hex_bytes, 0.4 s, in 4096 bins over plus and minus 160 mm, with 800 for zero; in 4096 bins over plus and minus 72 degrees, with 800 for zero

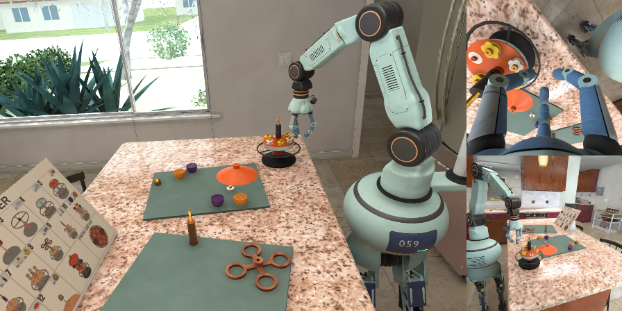R 238 522 1304, -1 100 -2, 24 -1 -97, 33, tips 0 -25 147, 21 12 146, -21 12 147. Base. Camera 1590, -3 42 91, 100 6 0

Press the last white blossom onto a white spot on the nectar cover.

3B798F8DA8128036FFC44800800800800800800800800800800800800
